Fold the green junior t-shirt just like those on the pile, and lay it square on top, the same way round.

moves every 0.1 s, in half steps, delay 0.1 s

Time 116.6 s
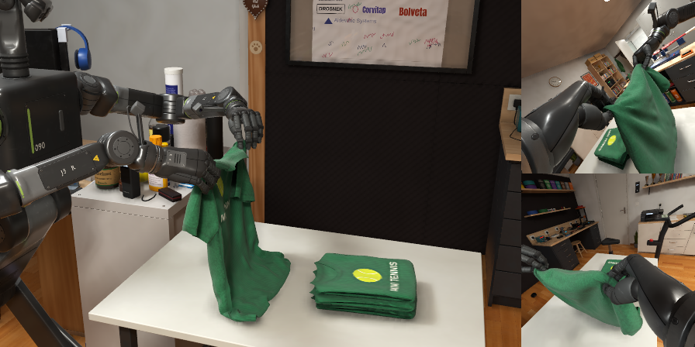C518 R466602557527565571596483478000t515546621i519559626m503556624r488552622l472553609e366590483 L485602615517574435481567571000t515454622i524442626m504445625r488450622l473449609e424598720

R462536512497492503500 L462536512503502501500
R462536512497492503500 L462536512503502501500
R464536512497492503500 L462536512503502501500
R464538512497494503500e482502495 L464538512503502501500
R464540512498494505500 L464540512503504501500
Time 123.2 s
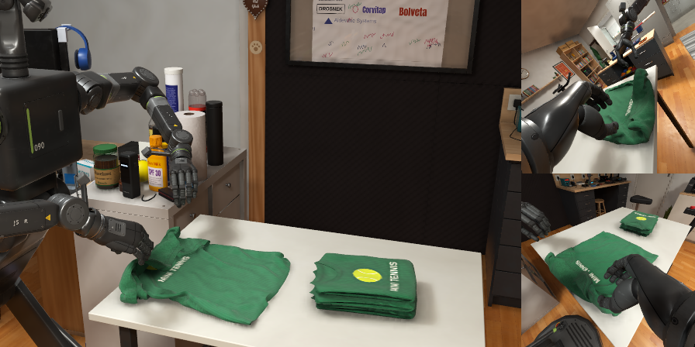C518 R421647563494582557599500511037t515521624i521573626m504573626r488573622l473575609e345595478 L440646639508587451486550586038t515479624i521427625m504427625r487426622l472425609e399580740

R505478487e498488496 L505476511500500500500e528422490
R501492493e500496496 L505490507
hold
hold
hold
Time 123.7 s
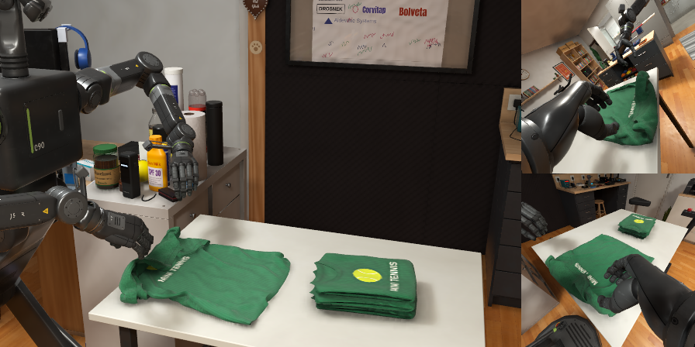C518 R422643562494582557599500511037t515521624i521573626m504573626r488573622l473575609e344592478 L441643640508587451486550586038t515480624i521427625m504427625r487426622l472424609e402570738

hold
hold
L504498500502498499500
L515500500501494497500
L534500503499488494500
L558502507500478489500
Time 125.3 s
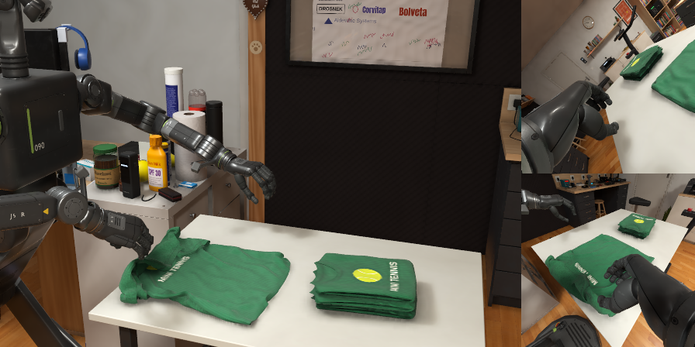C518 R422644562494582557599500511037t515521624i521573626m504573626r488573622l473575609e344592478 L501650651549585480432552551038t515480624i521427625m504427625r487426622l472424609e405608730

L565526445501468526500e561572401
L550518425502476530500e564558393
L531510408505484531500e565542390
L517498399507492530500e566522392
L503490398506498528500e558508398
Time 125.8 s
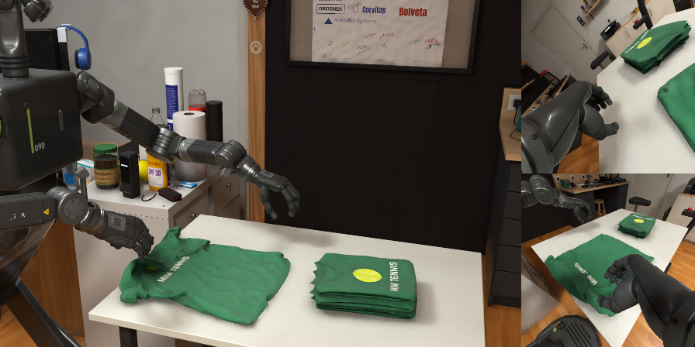C518 R422644561494582557599500511037t515521624i521573626m504573626r488573622l473575609e344592478 L514656634529595491411531534038t515480624i521427625m504427625r487426622l472424609e421625704

L495482404507504525500e550498406
L488476413508506523500e544490417
L483476427506508519500e535488430
L484478444506506515500
L488482462504504509500
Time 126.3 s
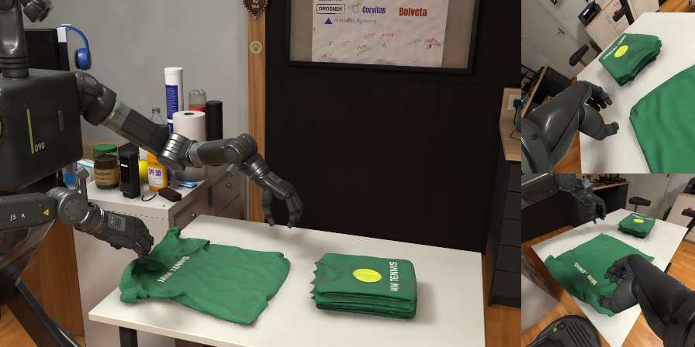C518 R422644561494582557599500511037t515521624i521573626m504573626r488573622l473575609e344592478 L512652611508600496408509539038t515480624i521427625m504427625r487426622l472424609e433624681

L491488480502502505500
L495494493501502502500
hold
hold
hold
hold
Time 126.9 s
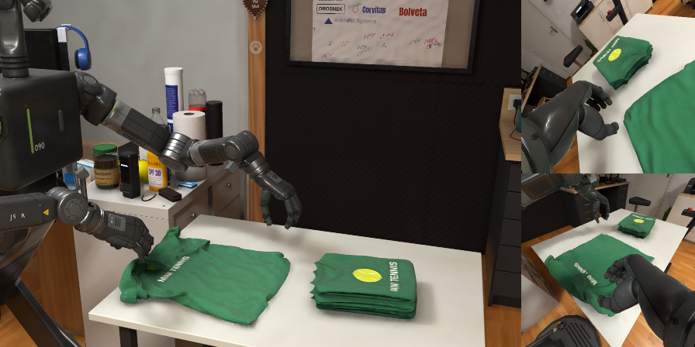C518 R422644561494582557599500511037t515521624i521573626m504573626r488573622l473575609e344592478 L510650607505600498409505540038t515480624i521427625m504427625r487426622l472424609e436622676

L497498503
hold
L497496503
L499496503
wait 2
R516496491491502500500
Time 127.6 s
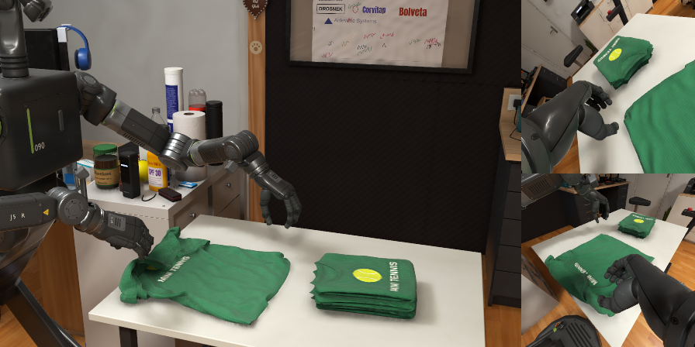C518 R422644561494582557599500511037t515521624i521573626m504573626r488573622l473575609e344592478 L510650608505600498409505540038t515480624i521427625m504427625r487426622l472424609e436622676

R534496483485506500500
R543496479482508499500
R545496478482510499500
R545496478480510500500
R546496475480510500500
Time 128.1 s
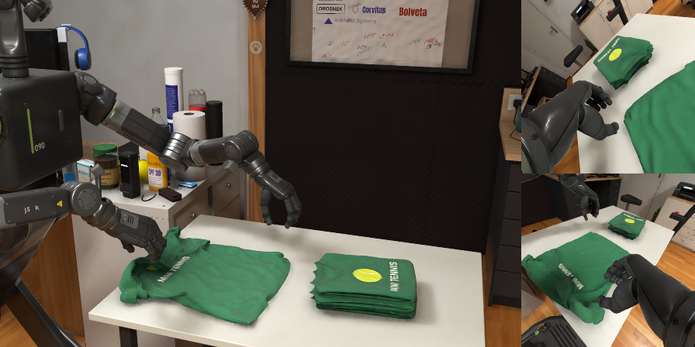C518 R433644555497589545600501503037t515521624i521573626m504573626r488573622l473575609e352593479 L510650608505600498409505540038t515480624i521427625m504427625r487426622l472424609e436622676

R549496476479510498500
R551498477478510499500
R554496478478510499500
R557496479479512498500e551494517
R557498479482512499500
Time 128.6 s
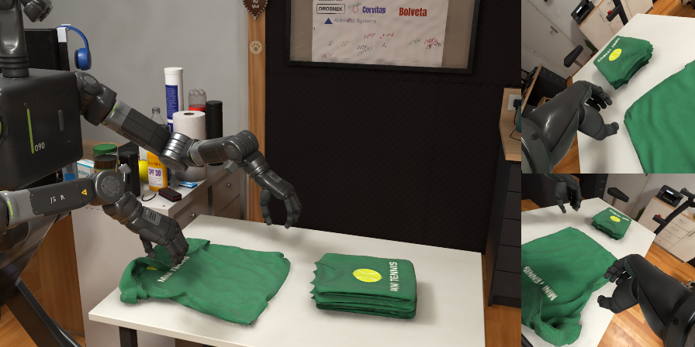C518 R448644548501596527600500494037t515521624i521573626m504573626r488573622l473575609e364593483 L510650608505600498409505540038t515480624i521427625m504427625r487426622l472424609e436622676

R557500479485512500500
R558504479487512499500
R559506481488510499500
R559508481488510499500
R557510479488512499500
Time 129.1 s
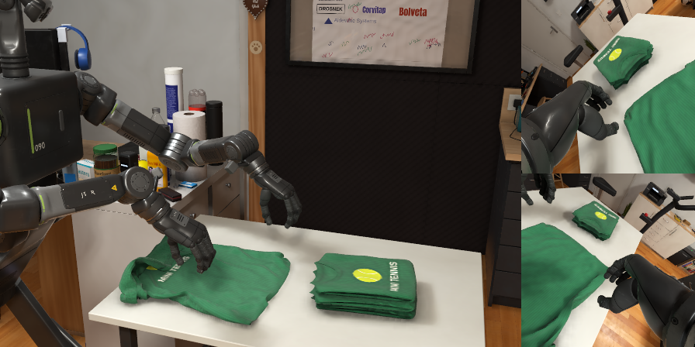C518 R462645543503599517599500485037t515521625i521573626m504573626r488573622l473575609e373593487 L510650608505600498409505540038t515480624i521427625m504427625r487426622l472424609e436622676

R555512480488512499500e543500527
R553512481489510500500
R552512484489510500500
R550516485488510499500
R547514484490510498500
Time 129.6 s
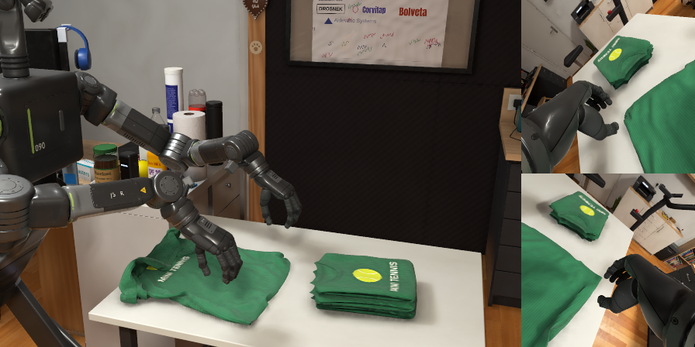C518 R477649537504600507597498476037t515521625i521573626m504573626r488573622l473575609e384594494 L510650608505600498409505540038t515480624i521427625m504427625r487426622l472424609e436622677

R546514484491510500500
R544514485491510500500
R540514487490508498500
R525508491
R508502499497502499500
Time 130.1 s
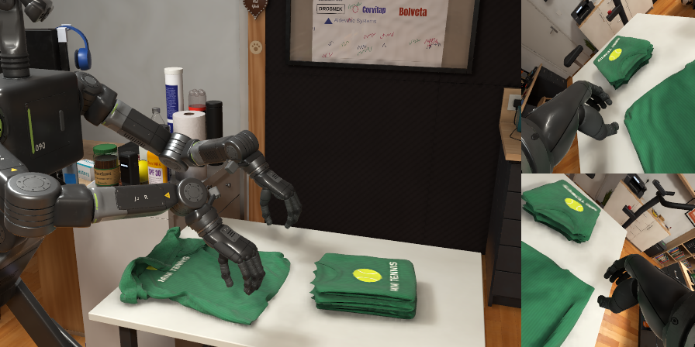C518 R489654533504600499595495468037t515521625i521573626m504573626r488573622l473575609e393596503 L510650608505600498409505540038t515480624i521427625m504427625r487426622l472424609e436622677

hold
hold
R497498499
hold
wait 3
R496508502501500502500 L499510498501498502500
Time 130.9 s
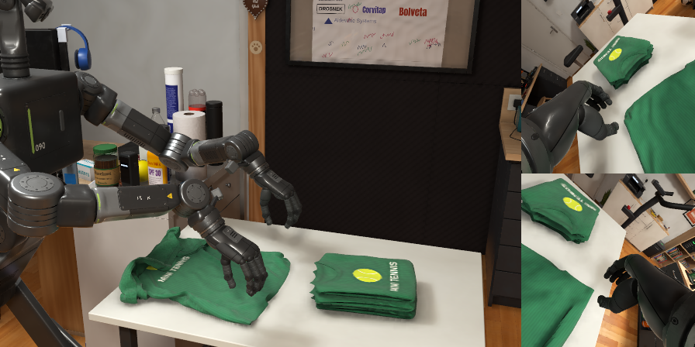C518 R489654533505600498595495468037t515521624i521573626m504573626r488573622l473575609e394596504 L510650608505600498409505540038t515480624i521427625m504427625r487426622l472424609e436622677

R499518503e505502507 L501524497t500499500r500501500
R501526502502500504500 L504532498502496504500i500501500m500501500
R501526502502500504500i500499500 L505534498502496504500i500499500m501500500l500501500
R502530504502500504500 L505536496502496504500t501495500i500502500m500501500
R502530504502500504500t500501500m500499500r500499500l500499500 L505538496502496504500t501500500i500499500m500499500
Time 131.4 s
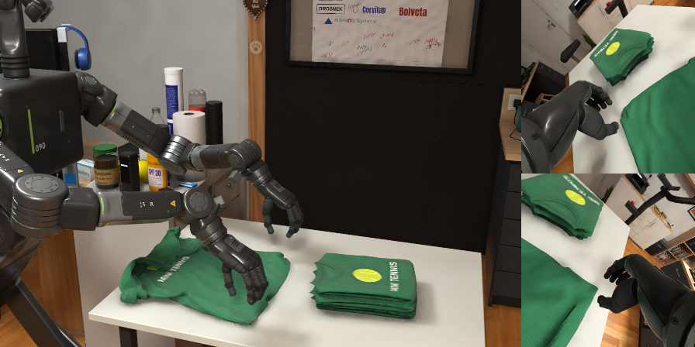C518 R489660533502600499595498468037t515521624i521573626m504573626r488573622l473575609e395597506 L512657607502600499408502538037t515479624i521427625m504427625r488427622l472425609e435624674

R502530504502500505500 L505538498502496505500t500496500i500502500m500501500
R502530504502500505500i500499500 L505538496502496505500t500501500i500499500m500499500r500501500
R501530502502500504500 L505536496502496504500i500501500m500501500
R501528502502500504500r500499500l500499500 L505534498502496504500i500501500m500501500l500501500
R501524502 L505532498502496504500
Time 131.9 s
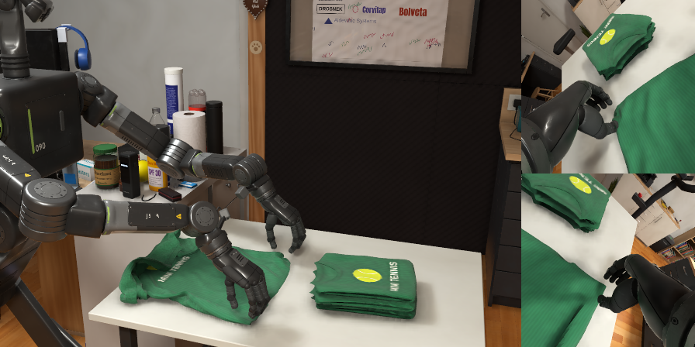C518 R490669534497600501595503468035t515522624i521571626m504572626r488572622l473574609e397602511 L513669606497600501406496534035t515477624i521428625m504428625r488428622l472425609e435625668

R501522502501500502500 L504528498501496502500
R499516503501500502500 L501518497
R499510503 L499510498500498500500
R497506499 L498506501
R497506499 L498506501
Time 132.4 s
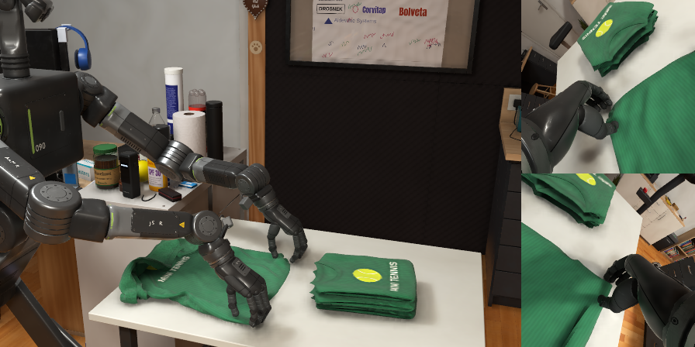C518 R490674535495600502595505468035t515522625i521571626m504572626r488572622l472574609e398604513 L514674606495600502405495532034t515478624i521429625m504428625r488428622l472426609e435626666

R497506499 L498506501
R498508501 L498508501
R498508501 L498508501
R498506501t500501500 L496508502
hold
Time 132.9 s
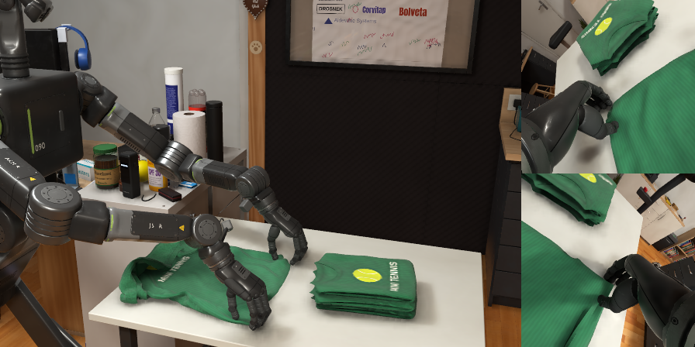C518 R491675534496600502595505468035t515522625i521571625m504571625r488572622l472574609e398605514 L514675606496600501405496532034t515478624i521429625m504428625r488428622l472426609e434626666

hold
R496506502
Rt500503500i500499500m500499500r500495500l500495500 L496506500t500498500r500504500l500504500
R495502502t501508499i500497500m500498500r500494500l500494500 L494502501t500492499i500503500m500502500r500505500l500505500
R493500503t501513497i500493499m500496499r500495500l500495500 L492500501t501483496i500508499m500504499
R492500501t502518495i500490498m500494498r500497500l500496500 L493500503t502475492i500513497m500507498r500503500l501503500
R492500501t501517495i500490497m500494498r500497500 L493500503t502477492i500513496m500508498r500503500l501503500
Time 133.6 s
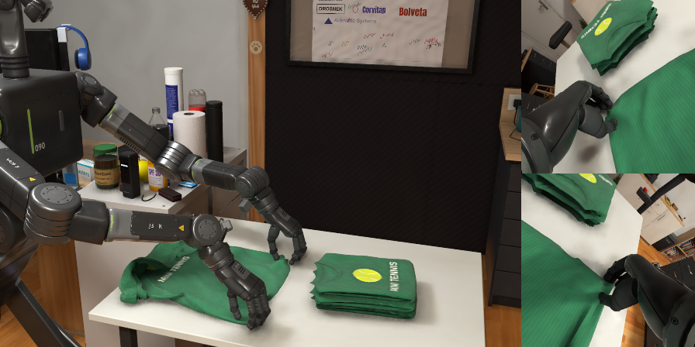C518 R490675535496600502595505468024t516529624i521568625m504569625r488566622l472568610e398605514 L514675606496600501405496532024t515470623i521432625m504430625r488433622l472431609e434626666

R492498501t501510497r500497500l500497500 L493498503t501488496i500508498r500504500l500504500
R493496503t500506498i500495499m500496500r500497500l500497500 L495496502i500506499m500504500r500504500l500504500
R494496501t500503499r500497500l500497500 L495496502t501496499m500503500r500504500l500504500
Rt500507498i500494499m500497500r500497500e502492499 L495498502t501494498i499507498m500503500r500504500l500503500
R495498502m500497500r500497500l500498500 L495498502t500495499m500503500r500503500l500503500
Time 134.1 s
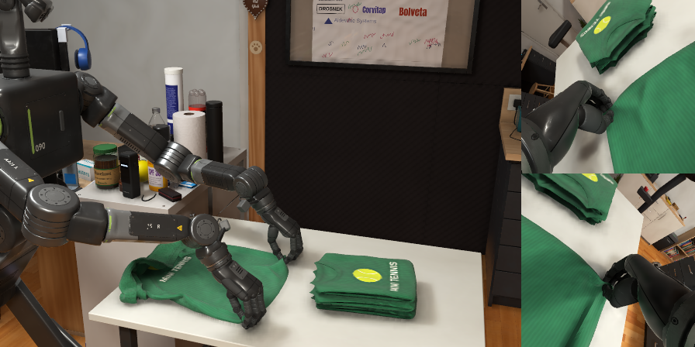C518 R489676535495600502595505468002t517544620i521559623m504562624r488562622l472563610e397605513 L513675606495600501405495532001t516455619i521440624m504439623r488438622l473436609e434627667

R495496502t501509497i499493498m500496499r500497500l500497500 L495498502t501493498i499508498r500502500
R493498503i499492498m500496499 L494498501t501493498m500503499r500502500l500502500
R494498501t501512495i499490497m500495498r500498500l500497500 L494498501t501489495i500512496m500505498r500502500l500502500
R494498501i500490497r500498500 L494498501i500512496r500502500l500502500
R494498501t502516493i500488496m501494499 L495500502t502485493i500514495m501506498
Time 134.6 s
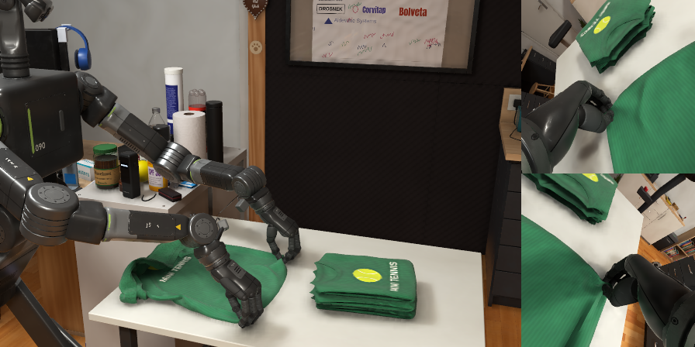C518 R488675535495600502595505468000t516544620i520558624m504559624r488558622l472559610e396604512 L512675607495600501405495532000t516455620i521440624m504440624r488442622l472440609e433627668

R495498502t502517492i500487495m501495499r500498500l501499500 L495500502t502484492i499514495r500501500l500501500
R495500502t502517492i499486495m500495499l501498500 L495498502m500506498r500501500l500501500
R495500502t502518491i499485494m500495498r500498500l500498500 L492498501t502483492i499515495r500501500l500501500
Rm500495498l500498500 Lm500506498r500501500l500501500
R496498500t502518491i499484494m500495498r500498500 Lt502482491i499516494m501507497r500502500l500502500
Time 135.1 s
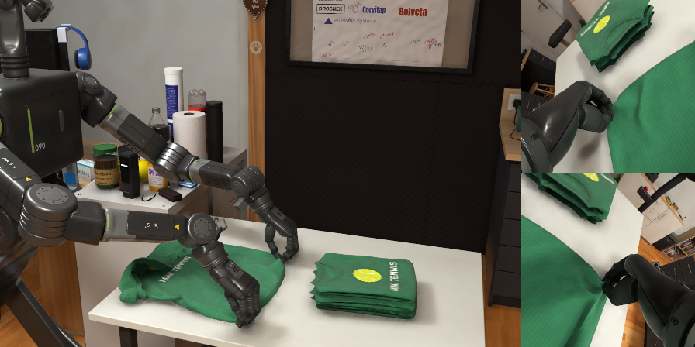C518 R487675536495600502595505468000t517546620i521558625m504556624r488555622l473557610e396604511 L511675607495600501405495532000t516454620i521441625m504442624r488444622l472442609e432628669

Rl500499500 L498500501
Rt502519491m501495498 Li498516494m500507497
Ri499483494m501495498l500499500
Rm501494498r500499500
Rt502520490l500499500 Lt502481491r500501500l500501500
Ri500482493m500493497r500499500l500498500 Li499517494
Rr500499500
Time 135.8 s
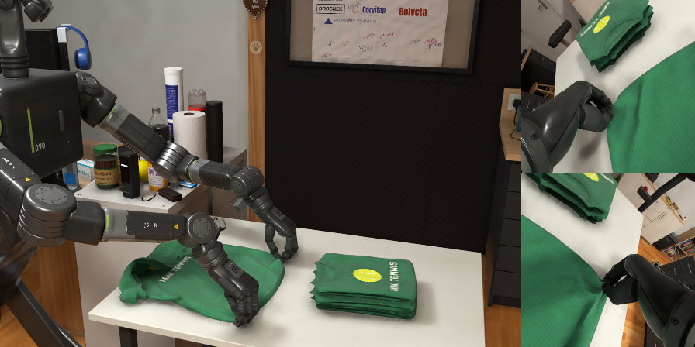C518 R487675536495600502595505468000t517546621i521557626m504555624r488552622l472554610e396604511 L510675607495600501405495532000t516454621i521441625m504442624r488447622l472445609e432628669

Rt502521489 Lt503480490i499517493m501508497
Rr500499500 Lr500501500l500501500
Ri496483493 Li499518493
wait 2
Lt502479490m500508497
hold
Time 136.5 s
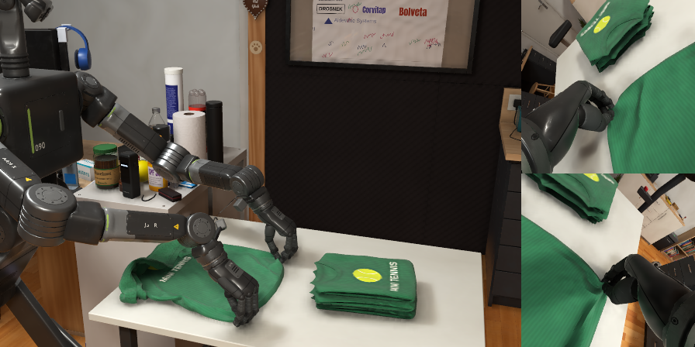C518 R487675536495600502595505468000t516546621i522557626m504553624r488551622l472553610e396604511 L511675607495600501405495532000t517454621i523442626m503443625r488448622l472446609e432628669

Lr500501500
Lt502479489m501509496l500501500
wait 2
R497490499499500498500 L496490502499500498500
R494474501498500495500 L495476502498500496500
R492460501497500493500 L493462503497500493500
R490454502499500492500 L492454506497500493500
R488454503499500492500 L492454506499500492500
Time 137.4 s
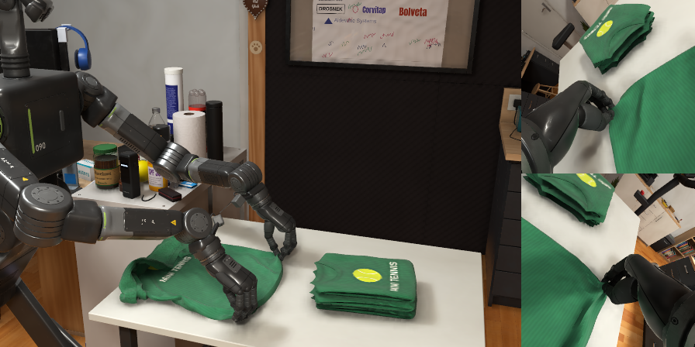C518 R486671536498600500595502468000t516546621i522557626m504553624r488551622l472553610e394603508 L510671607498600500405498532000t517454621i523442626m504444625r488449622l472447609e432628671

R489452505496500491500 L492454506498502490500
R488452503495498489500 L492452506495502489500i497518492
R487450506497498488500e488480477 L490450507495502489500
R487448506496498486500 L488448507494502487500e499494529
R485448506496496486500 L488448507494502487500
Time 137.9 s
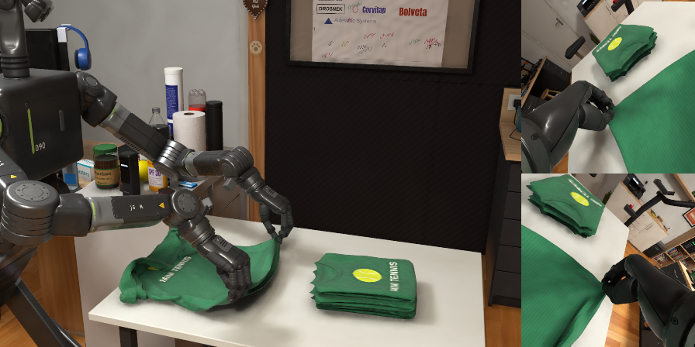C518 R484658537509600498595491469000t516546621i522557626m504553624r488551622l472553610e390598501 L508658609508600497406509533000t517454621i523442626m504444625r488449622l472447609e431628679

R485450506496496486500 L487448510496504486500
R485448506496498486500 L487448510496504486500
R486448508496498486500 L486448508494502487500
R486448508496498486500 L487450510494502487500
R485452511496496486500 L487452510494504487500
